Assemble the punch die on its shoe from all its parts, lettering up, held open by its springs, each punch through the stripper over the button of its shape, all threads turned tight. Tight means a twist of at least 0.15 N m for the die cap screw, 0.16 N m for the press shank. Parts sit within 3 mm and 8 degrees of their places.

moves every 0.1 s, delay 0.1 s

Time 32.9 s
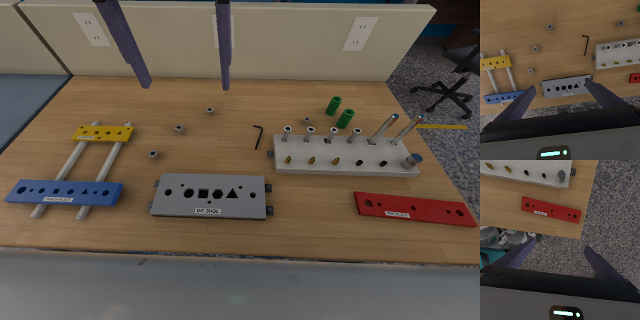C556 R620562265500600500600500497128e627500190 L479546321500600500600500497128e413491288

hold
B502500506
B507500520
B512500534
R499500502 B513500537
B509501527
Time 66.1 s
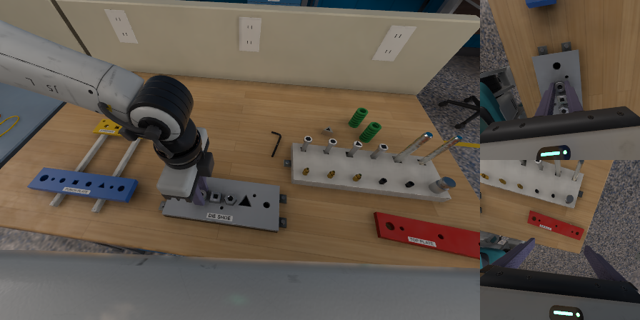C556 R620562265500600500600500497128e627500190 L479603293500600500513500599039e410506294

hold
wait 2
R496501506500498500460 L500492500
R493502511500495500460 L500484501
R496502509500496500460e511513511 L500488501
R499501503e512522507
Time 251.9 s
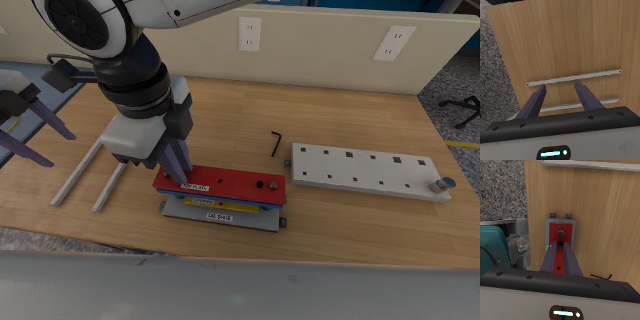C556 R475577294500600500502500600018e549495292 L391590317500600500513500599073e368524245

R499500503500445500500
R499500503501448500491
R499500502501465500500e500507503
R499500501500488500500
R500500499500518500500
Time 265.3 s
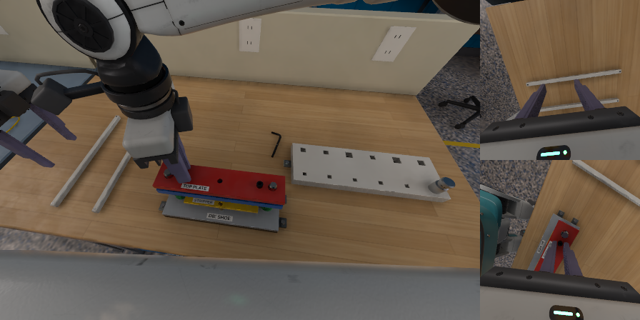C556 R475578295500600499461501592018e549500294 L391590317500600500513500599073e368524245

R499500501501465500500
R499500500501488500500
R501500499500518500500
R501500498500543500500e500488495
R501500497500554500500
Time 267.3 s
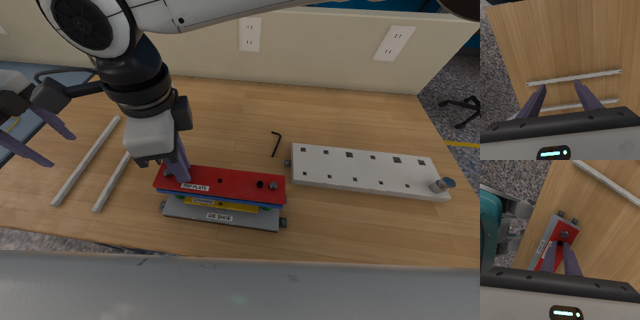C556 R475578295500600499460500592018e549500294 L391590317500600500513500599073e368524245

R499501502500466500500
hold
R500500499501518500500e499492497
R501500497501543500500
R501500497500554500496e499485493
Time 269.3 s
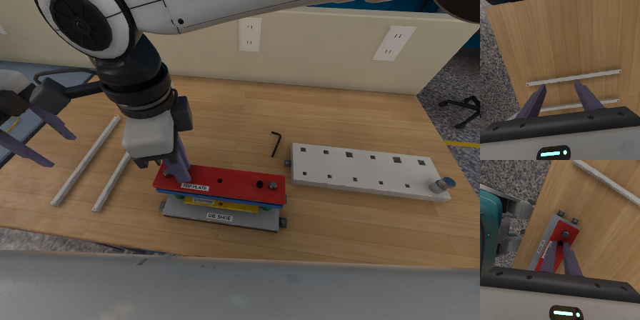C556 R475578294500600500471500596018e549499294 L391590317500600500513500599073e368524245

R499500502500465500500
hold
R500500499500518500500
R501500497500544500500e500489496
R501500497500554500500
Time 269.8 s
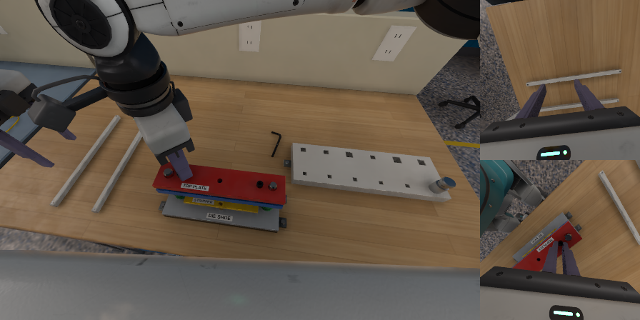C556 R475578295500600500462500593012e549500294 L391590317500600500513500599073e368524245

R500500497500555500497e499484492
R499500497500555500497
R499500497500555500497
R498500498500555500497e494483490
R498500498500552500506
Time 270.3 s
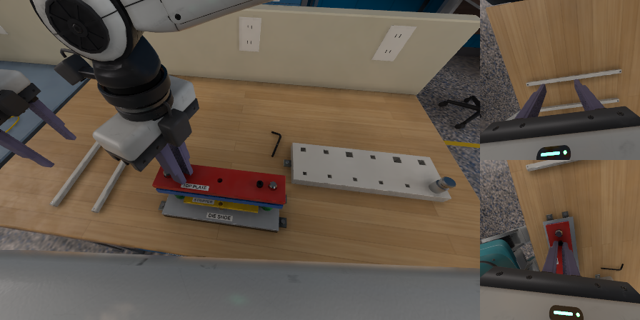C556 R475578293500600499561501579012e548492290 L391590317500600500513500599073e368524245

R498500499501535500500
R499500500500516500500
R500500500500506500500
hold
hold
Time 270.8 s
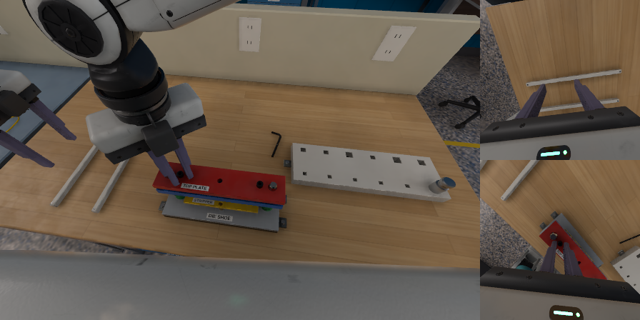C556 R474578292500600500585500553018e547489288 L391590317500600500513500599073e368524245

hold
hold
R501500501500476500500e502506504
R502500502500453500500
R502500503500445500500e506515510
R502500504500445500500
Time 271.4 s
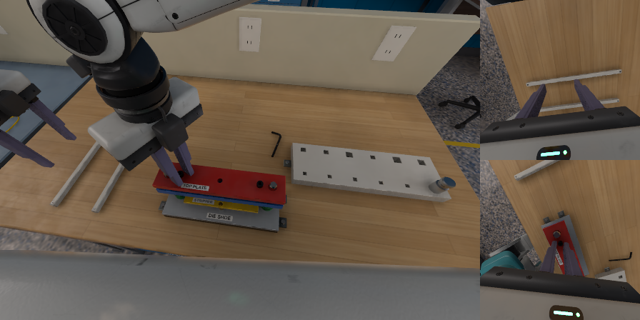C556 R475578293500600500543500590018e549494291 L391590317500600500513500599073e368524245

R501500504500445500500
R500500504500445500500e501514507
R499500503501445500500e499511505
R498500502501448500491
R499500502500465500500
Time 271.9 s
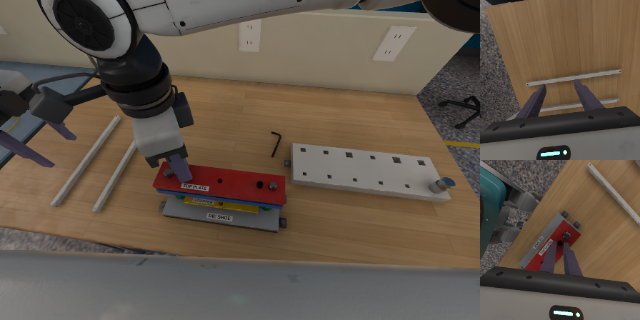C556 R475578295500600500444500583018e550502295 L391590317500600500513500599073e368524245

hold
R500500499500518500500e500493497
R501500498501544500500
R501500497500554500496e499484493
R500500497500555500500
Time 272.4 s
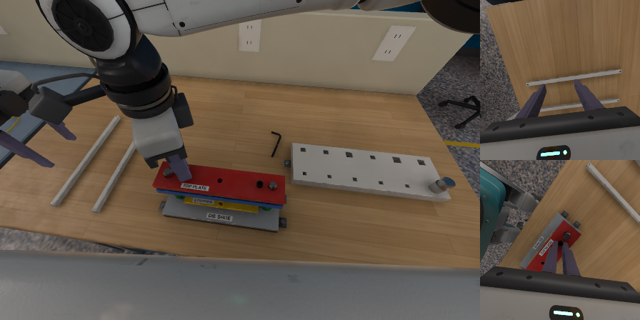C556 R475578295500600500472500596012e550501295 L391590317500600500513500599073e368524245

R500500497500555500500
R499500497500555500500e495485491
R498500497500555500500
R498500498500552500510e493484490
R499500499500535500506
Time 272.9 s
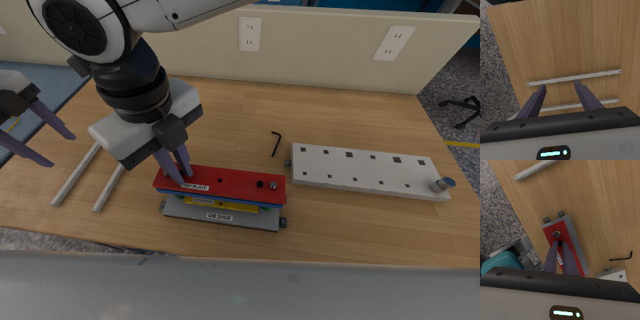C556 R475578292500600500575500566012e547491289 L391590317500600500513500599073e368524245

hold
R501500501500482500500
R502501502500456500500e504513508
R502500503500446500500
R501500503500445500500
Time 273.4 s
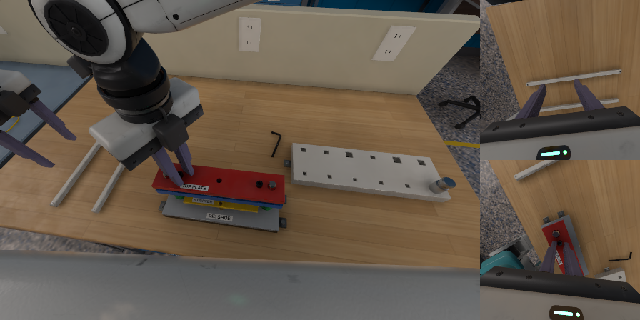C556 R475578293500600500543500590018e549494291 L391590317500600500513500599073e368524245

R500500504500445500500e502514508
R500500504500445500500e501512506
R499500503501445500500e500513506
R499500503501448500491
R499500502500465500500
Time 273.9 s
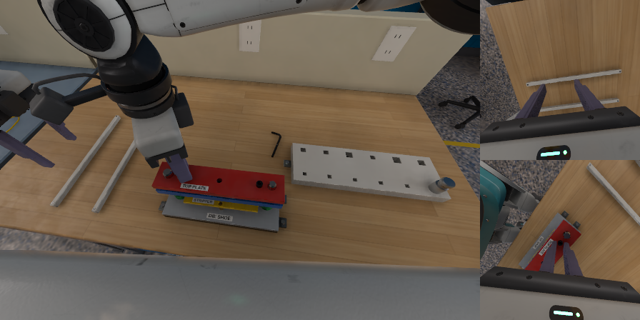C556 R475578295500600500444500583018e550502295 L391590317500600500513500599073e368524245

R500500500500488500500
R500500499500518500500e499493497
R501500497500543500500
R501500497500554500497e499485493
R500500497500556500497
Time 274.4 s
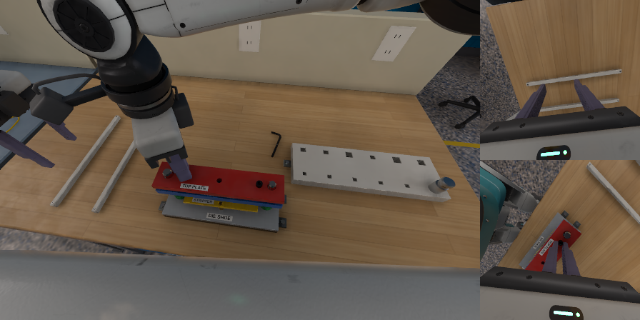C556 R475578294500600500482500598012e549499294 L391590317500600500513500599073e368524245

R499500497500555500497
R499499497500555500500e495484491
R498499498500556500500
R498499499500552500506e493484490
R499499500500535500500
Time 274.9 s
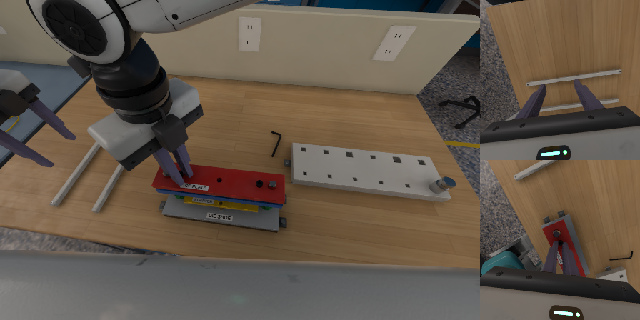C556 R475578292500600499569501572012e548493290 L391590317500600500513500599073e368524245

R500499501501513500500
R501499503501482500500
R502500503500456500500e504512508
R502501503500446500500
R501500503500445500500
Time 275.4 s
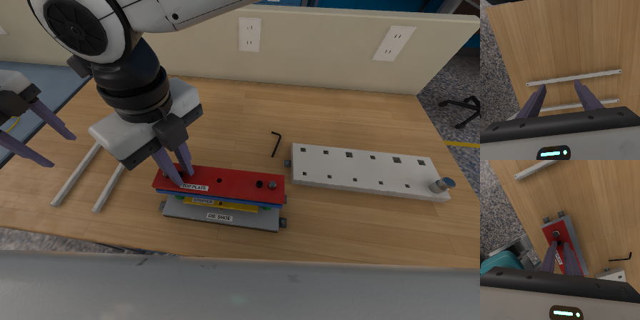C556 R475578293500600500543500590018e549494291 L391590317500600500513500599073e368524245

R501500503500445499500e502515508
R500500504500445500500
R499500503500445500500e501514506
R499500503501448500491
R499500502501465500500
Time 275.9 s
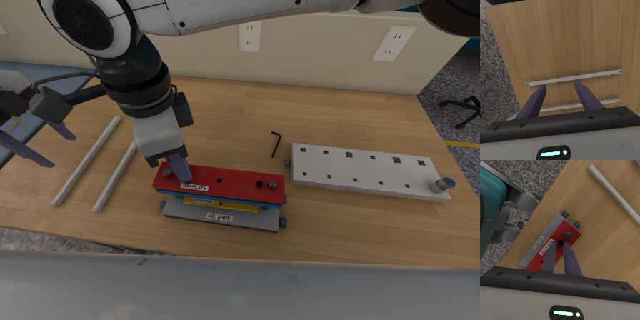C556 R475578295500600500444500583018e550503295 L391590317500600500513500599073e368524245

R499500501500488500500
R500500499500518500500e499492497
R502501497500543500500
R501501496500554500500e500486494
R501501496500555500500e498485493
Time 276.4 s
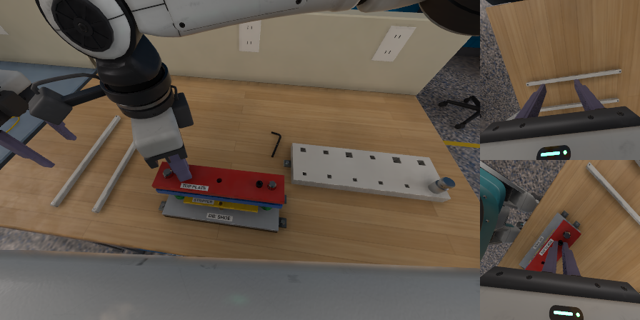C556 R475578294500600500482500598012e549499294 L391590317500600500513500599073e368524245

R500500497500555500496e497485492
R499500497500556500500
R499500498500556500500e494485491
R498500498500552500510
R499500500500535500506
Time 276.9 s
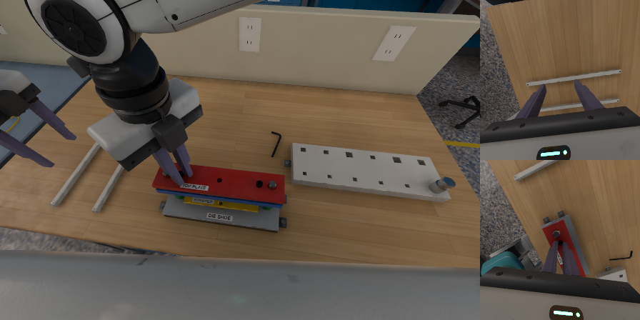C556 R474578292500600500576500565012e547491289 L391590317500600500513500599073e368524245

R500500501500512500500
R502500502500482500500e501503502
R502500502500457500500
R502500503500446500500e505515509
R501500503500444500500
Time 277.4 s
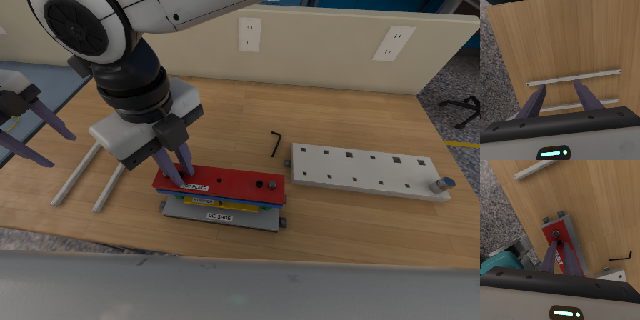C556 R475578293500600500552500585018e548493291 L391590317500600500513500599073e368524245

R500500503500445500500e502515508
R500500504500445500500
R499500504500445500500e500513506
R499500503500448500491e499511504
R498500501501465500500
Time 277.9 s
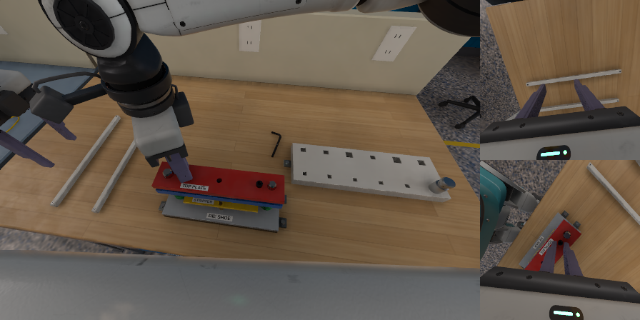C556 R475578295500600499444501583018e550502295 L391590317500600500513500599073e368524245

R499501501501484500500
R500500500500495500500
R500500500500499500500
hold
hold
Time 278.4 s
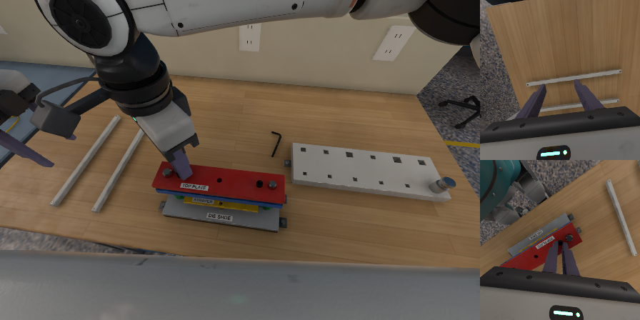C556 R475578295500600500432500574011e549503295 L391590317500600500513500599073e368524245

R500500500500500500497
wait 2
R501500498500523500500
R502500497500547500500e500488496
R501500497500555500500
R501500497500555500500e498485493
R500500497500555500500
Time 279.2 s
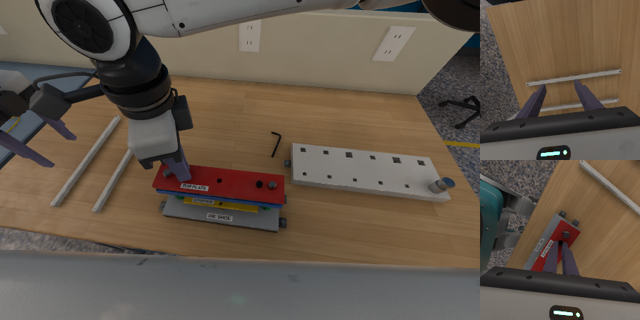C556 R475578294500600500492500600011e549498293 L391590317500600500513500599073e368524245

R499500497500556500500e496484491
R499500498500556500500
R498500498500552500507e494485490
R499500500500535500500
R500500501500512500500
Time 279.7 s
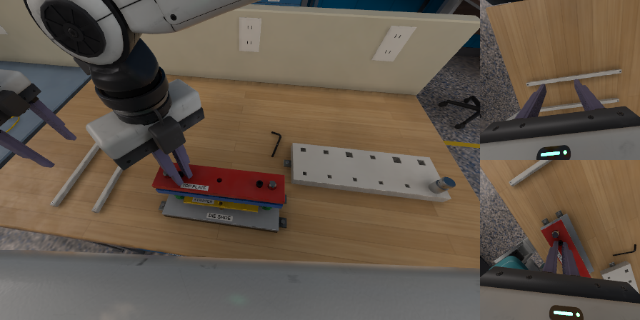C556 R474578292500600500576500565011e547491289 L391590317500600500513500599073e368524245

R502500502500482500500
R502500502500457500500e505512508
R502500503500446500500
R501500503500444500500e504515509
R500500503500445500500
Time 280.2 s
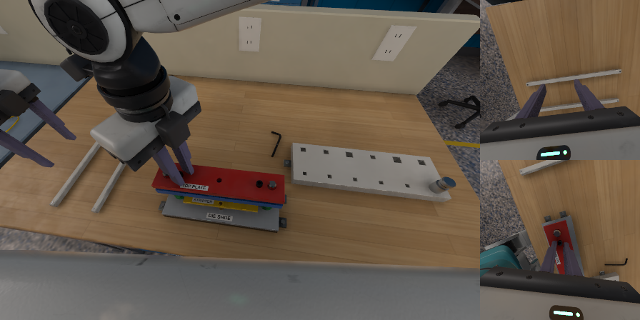C556 R475578293500600500533501594018e549496293 L391590317500600500513500599073e368524245

R500500504500445500500e501514507
R499500504500445500500e500513505
R499500503501448500482e500513505
R499500501501465500500
R499500501500484500500
